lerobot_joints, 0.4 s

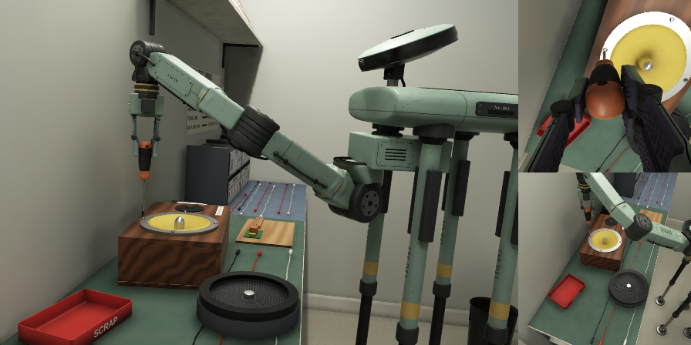R joints -28 117 74 60 72 116 36, 789 -61 323, 0 0 -100, -97 -25 -1, 31. Torso joints 611. Base. Camera 616 1117 462, -11 -98 -15, -99 10 7
{"j1.pos": -27.8, "j2.pos": 117.2, "j3.pos": 74.5, "j4.pos": 59.8, "j5.pos": 72.5, "j6.pos": 115.8, "j7.pos": 35.6, "grip.pos": 26, "t1.pos": 611.0, "forward.pos": 0.0, "left.pos": 0.0, "turn_left.pos": 0.0}

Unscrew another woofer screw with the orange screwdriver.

{"j1.pos": -27.7, "j2.pos": 117.4, "j3.pos": 75.1, "j4.pos": 59.5, "j5.pos": 71.8, "j6.pos": 115.6, "j7.pos": 90.6, "grip.pos": 0, "t1.pos": 611.9, "forward.pos": 0.0, "left.pos": 0.0, "turn_left.pos": 0.0}
